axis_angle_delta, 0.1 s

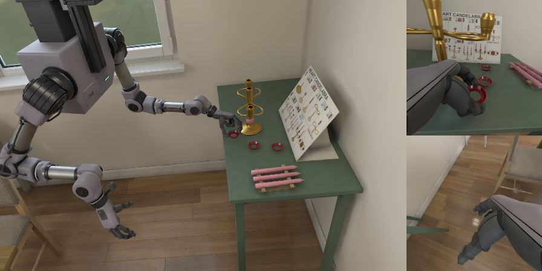R 242 -297 70, 36 55 -75, 26 -83 -49, 96, tips 15 -12 123, 26 105 124, 5 106 125, -16 106 122, -40 102 103. L 537 282 60, 40 -52 -75, -86 -49 -12, 49, tips 16 -14 124, 23 -74 125, 5 -82 126, -11 -40 60, -27 -37 55. Base. Camera 784 -922 1033, -25 74 -62, 97 24 -10

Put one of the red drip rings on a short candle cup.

right position: 0.0 0.0 0.0; thumb: 0.0 0.0 0.0; index: 0.0 0.0 0.0; ring: 0.0 0.0 0.0
left position: -1.2 3.9 2.9; rotation: 0.96 -0.16 -0.24 6.6; gripper: 3.4; thumb: 0.0 -0.8 -0.1; index: 0.0 -0.1 0.0; middle: 0.0 0.8 -0.1; ring: 0.0 0.0 -0.2; little: 0.0 0.0 -0.1
base: 0.0 0.0 0.0
